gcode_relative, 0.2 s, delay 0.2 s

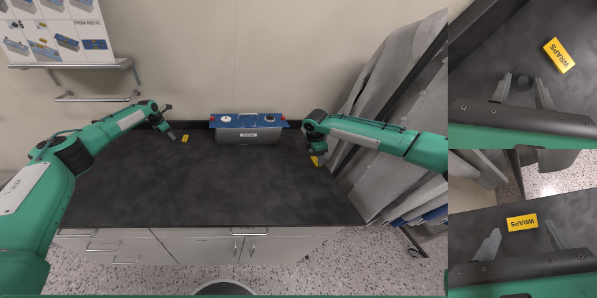R 646 -433 45, 1 -39 -92, -100 -1 -1, 78. L 836 304 21, 22 -26 -94, -77 -64 -1, 39. Base. Head 0 41. Camera 141 0 536, 75 0 -66, 0 -100 0

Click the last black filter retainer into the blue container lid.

T1 G91 G1 X0.0 Y-2.8 Z-3.5
